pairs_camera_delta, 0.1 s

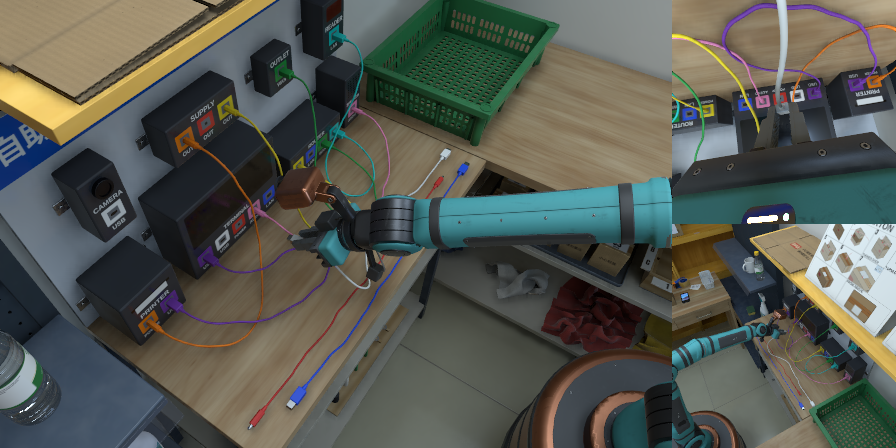R -62 30 993, -71 12 70, -44 70 -56, 16. Camera 906, 0 -63 -78

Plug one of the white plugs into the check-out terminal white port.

position x=-42 y=-18 z=+29 rotation rx=+0.5 ry=+3.5 rz=+7.4 grip=-16
